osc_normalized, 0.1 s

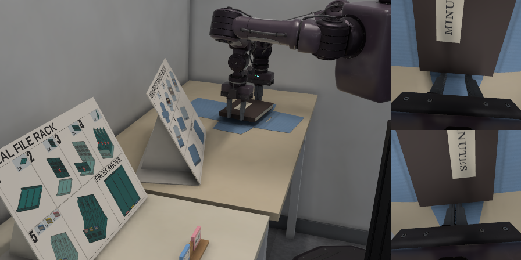R 605 6 36, 0 -2 -100, 88 47 -1, 2. L 496 208 34, -1 1 -100, -88 -48 0, 40. Base. Camera -880 1313 650, 77 -52 -36, -55 -84 3

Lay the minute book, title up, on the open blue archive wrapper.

[0.008, 0.007, -0.014, 0.001, 0.001, 0.008, 0.89, 0.000, 0.000, -0.015, -0.001, 0.001, 0.009, 0.28, 0.000, 0.000, 0.000]
